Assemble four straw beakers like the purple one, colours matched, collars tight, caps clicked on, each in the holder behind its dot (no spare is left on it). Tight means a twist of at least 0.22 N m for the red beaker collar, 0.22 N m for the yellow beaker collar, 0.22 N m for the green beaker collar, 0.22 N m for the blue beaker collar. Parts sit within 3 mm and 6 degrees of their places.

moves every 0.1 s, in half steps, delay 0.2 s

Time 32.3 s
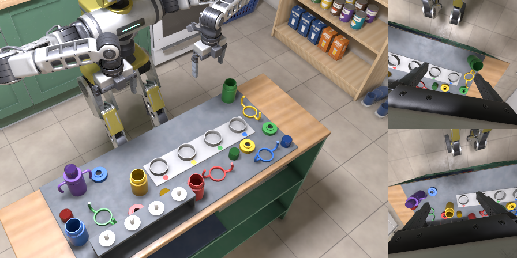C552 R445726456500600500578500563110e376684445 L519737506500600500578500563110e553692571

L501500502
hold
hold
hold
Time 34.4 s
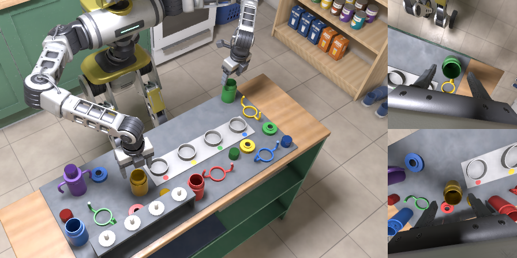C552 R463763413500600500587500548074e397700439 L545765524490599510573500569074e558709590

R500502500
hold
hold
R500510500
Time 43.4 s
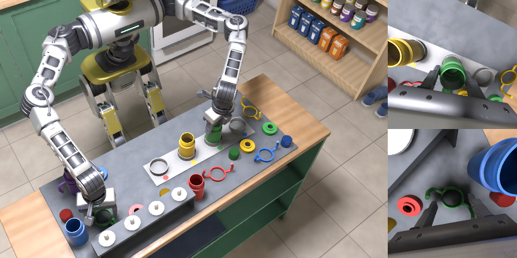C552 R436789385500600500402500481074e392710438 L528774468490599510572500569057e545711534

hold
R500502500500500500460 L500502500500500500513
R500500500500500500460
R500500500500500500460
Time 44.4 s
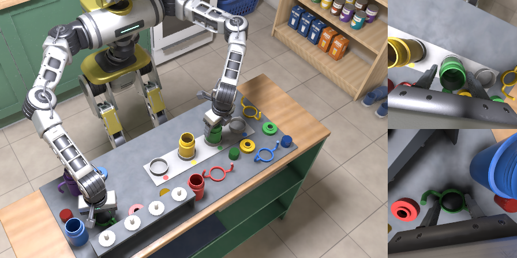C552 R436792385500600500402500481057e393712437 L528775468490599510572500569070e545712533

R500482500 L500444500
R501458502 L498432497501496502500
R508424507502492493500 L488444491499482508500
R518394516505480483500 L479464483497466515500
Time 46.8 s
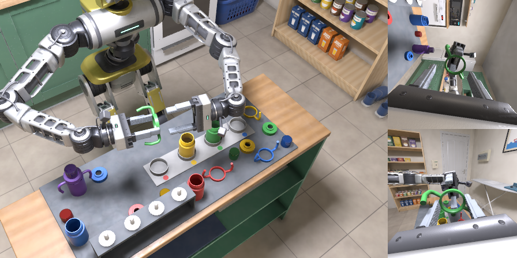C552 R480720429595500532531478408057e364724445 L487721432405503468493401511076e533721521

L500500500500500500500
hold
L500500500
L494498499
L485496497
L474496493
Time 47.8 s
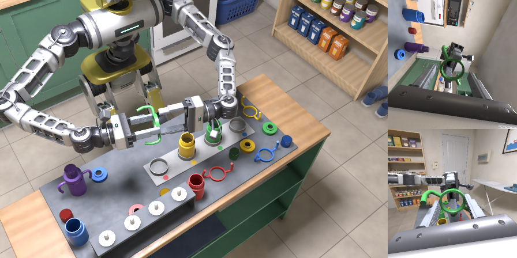C552 R480720429595500532531477408057e364724445 L481720430405500468497400508076e531722520

L496500498500500500460
L500502500500500500460
L500500500500500500460
L500500500500500500490
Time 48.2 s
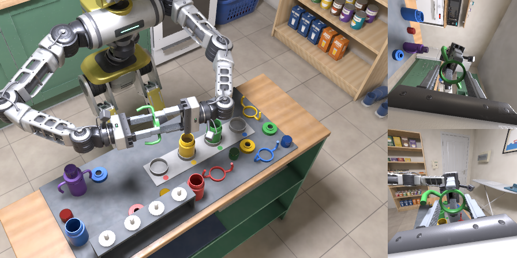C552 R480720429595500532531477408057e364724445 L478720429405500468497400508059e529722519

L500500500500500500490
L500500500500500500490
hold
hold
R501500502500500500519
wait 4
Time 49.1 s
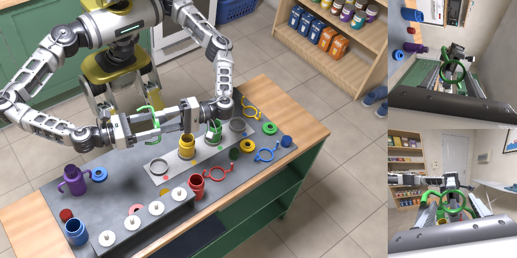C552 R480720429595500532531477408074e364724445 L478720429405500468497400508059e529723519

hold
R497500500 L501500502
R486500496 L508500504
R475500491 L519500505
R459502484501500502500 L533498512499500496500
R449506477502500506500 L545498518498500491500
R465516469508502519500 L547502527496502475500
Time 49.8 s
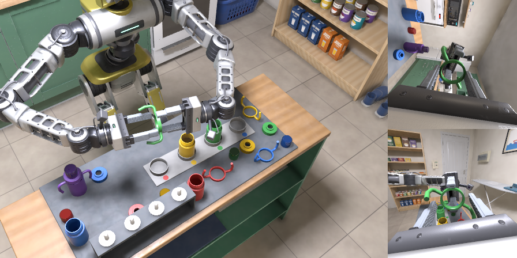C552 R477720428595500532531477408076e362724446 L480720429405500468497400508059e530723519

R490528462514506537500 L547508534494504457500e535448528
R510540454520514551500e511482494 L551512542493506442500e536430533
R518546448524520560500e540458476 L553514548491508433500
R521550443524526563500 L554514549493514429500
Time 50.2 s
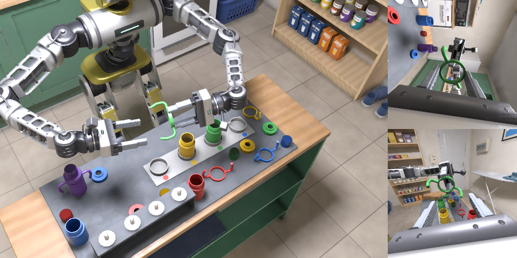C552 R470723422594513530532488406076e360720446 L490720435407517468478403511059e537716524

R520548441521532562460 L558514551495518430500
R517552441520538561460 L560514550497520431500
R517548441516544559460 L561514551498522433500
R517546441512548554488 L561524551501526433500
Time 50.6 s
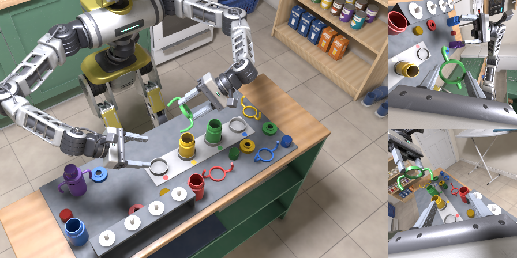C552 R475734409584551519513515402074e370711442 L502724446425561474434427520059e542700532

R517546441507550551500 L561540551505528432500
R514546440503554549500 L564568552509528434500
R513544442500556546500e603464505 L562592550511528440500
R515538448497554538500 L552604540512526450500
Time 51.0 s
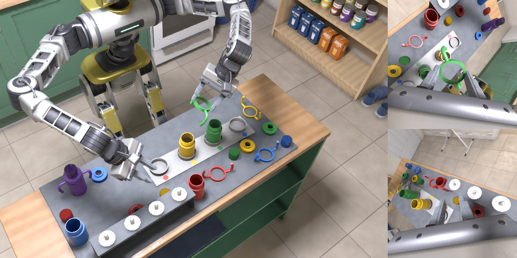C552 R478744396559581499470521407031e387702439 L516729458461591486412468535059e542689537

R513530454492546529500 L539604530510520461500e503512498
R506524472494530518500 L522594518507510479500e503518495
R504518489496514508500 L508578507502504493500
R503518498498504504500 L501550502
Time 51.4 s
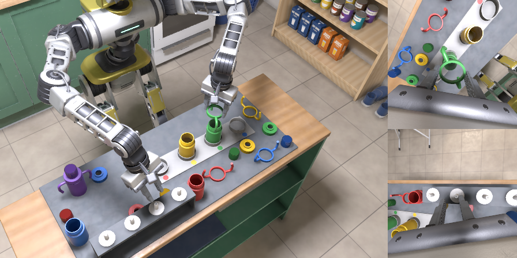C552 R481751385532593481436506424031e409697441 L526748466495600498413496549059e543690538

R502520499 L499522498
R500514500500500500500 L500506500
hold
hold
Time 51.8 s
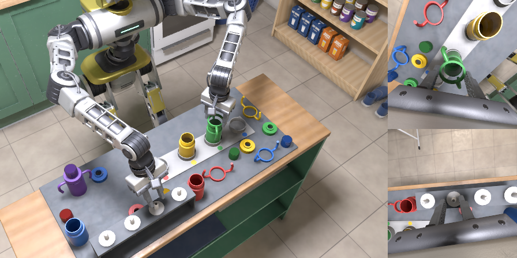C552 R481756382524594475428500430031e413698441 L528763468501600500415501552059e544694537

hold
R500510500 L499504498
R500520500 L497510500
R500534500 L498520501
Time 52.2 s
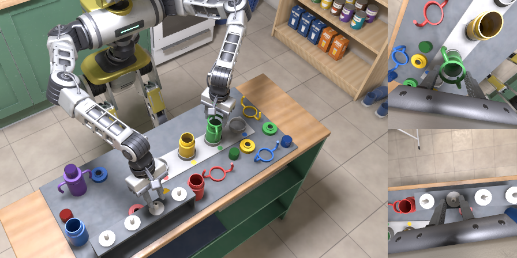C552 R481757382524594475428500431031e413699441 L528763468501600500415501552059e544694537

R500542500 L500526500
R500534500 L500528500
R498518501500502500469 L500526500
L500518500
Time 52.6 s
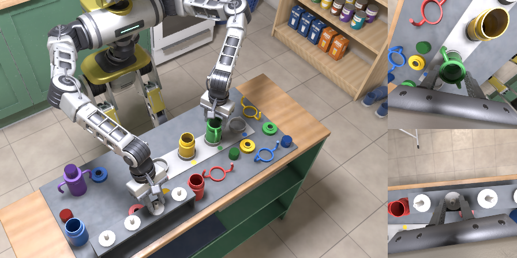C552 R481764382524594476428500431031e413702441 L528768468501600500415501552059e544696537

L499510498
hold
L500502500500500500513
hold
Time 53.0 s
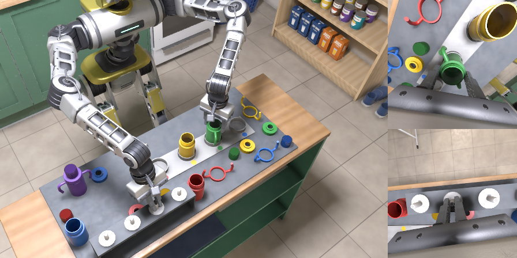C552 R481765383524594475427500431012e412703440 L528771468501600500415501552059e544698536

hold
hold
R502498499
R502482499
R500460500 L500496500
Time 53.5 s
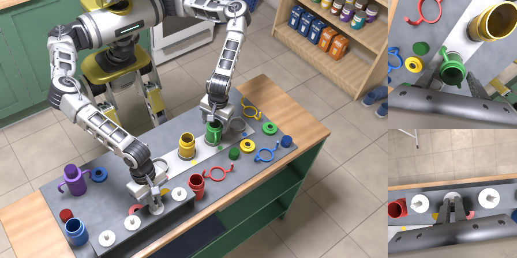C552 R481765383523594475427500431012e412703440 L528771468501600500415501552072e544698536

R500428500 L500480500
R501406502 L501464502
R501404502 L506460508500498500500
R502418506 L519464518500494500500
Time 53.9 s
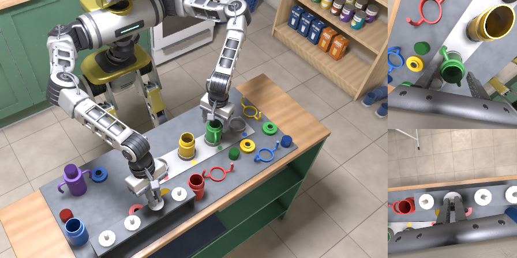C552 R481754382524594475427500431012e412699441 L528769468501600500415501552072e544697536

R515448526 L545478541501488502500
R531478552 L572492565501482502500e536490571
R550494583 L590500582500478500500
R560498605 L598500588500476500503
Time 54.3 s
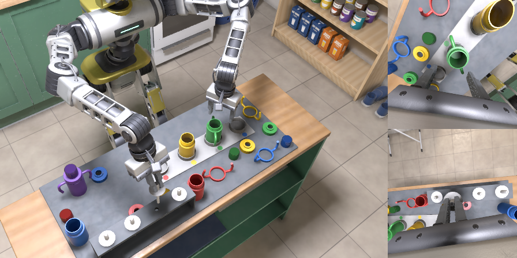C552 R483740385524594475427500431012e413691443 L533762473500600500412500548072e547694542

R566498616e518464519 L600500592500474500500
R567500618e531466524 L595504588502474499500
R567500618e541472526 L578516573502480499500
R566502616e549478530 L559530555500486500500
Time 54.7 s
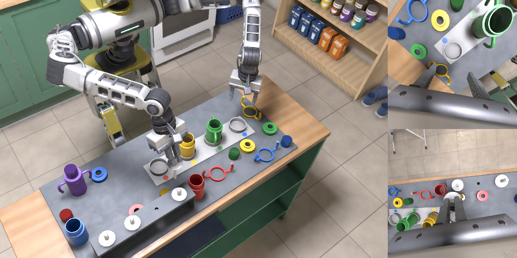C552 R497738410524594475427500431012e414685446 L556762494500600499404500529075e555694563

R568500615e556482535 L534550530500492500500
R569500616e561484541 L513562510502496499500
R567500618 L503546500
R566500616 L500522500
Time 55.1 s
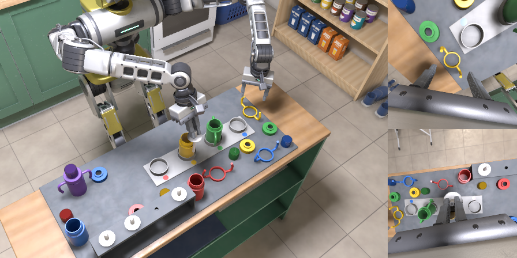C552 R511739436523594475427500431012e425679453 L567771505500600500402500519075e557698575

R561500607
R553502593
R535514561
R518530532
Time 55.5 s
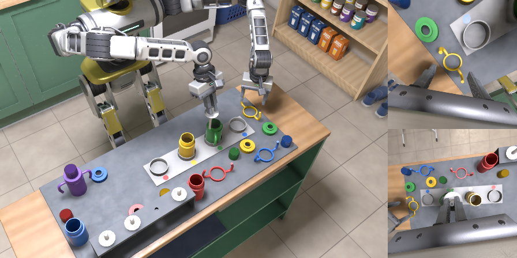C552 R525739461523594475427500431012e439677465 L567775505501600500402500519075e558700573

R506550511
R501564502
R500552500
R500528500
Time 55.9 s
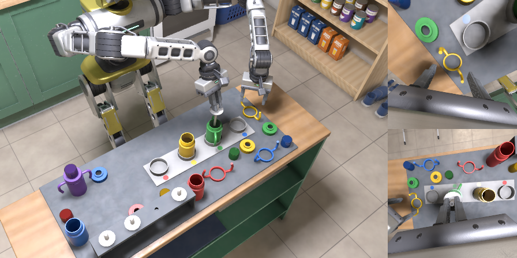C552 R528747467524594475427500431012e446680469 L567775505501600500402501519075e558700573

R500512500
hold
hold
hold
